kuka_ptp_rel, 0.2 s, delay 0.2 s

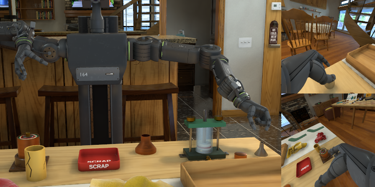R joints -8 103 26 142 77 -57 132, 432 -211 290, 34 70 -62, 72 -62 -31, 81, tips 13 -10 103, 18 89 104, 3 90 105, -11 90 102, -24 88 86. L joints 73 77 -91 82 30 -38 136, 596 570 93, 70 -16 -69, -22 -98 0, 16, tips 13 -19 104, 12 -59 105, 6 -37 62, -9 -34 55, -18 -33 50. Torso joints 591. Base. Camera 1762 72 447, -98 7 -19, 8 100 -1

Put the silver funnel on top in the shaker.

R: PTP_REL {A1 -0.04, A2 0.07, A3 0.02, A4 -0.01, A5 0.00, A6 0.04, A7 0.04}
L: PTP_REL {A1 -0.02, A2 0.04, A3 0.04, A4 -0.14, A5 0.11, A6 0.16, A7 -0.15}
